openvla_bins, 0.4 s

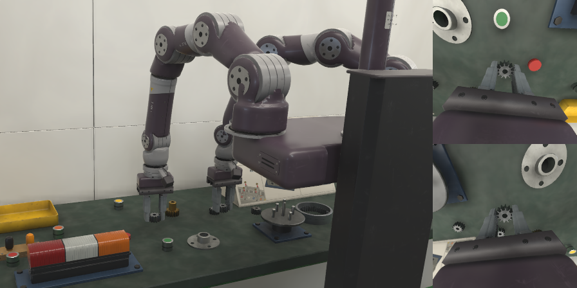R 18 187 1500, -7 96 26, -87 7 -49, 33. L -176 203 1417, -5 96 26, -95 3 -31, 33. Base. Camera 638, 6 -96 -26

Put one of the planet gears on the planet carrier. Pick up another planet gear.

187 92 126 130 130 128 0 185 104 142 127 121 128 62 128 128 128
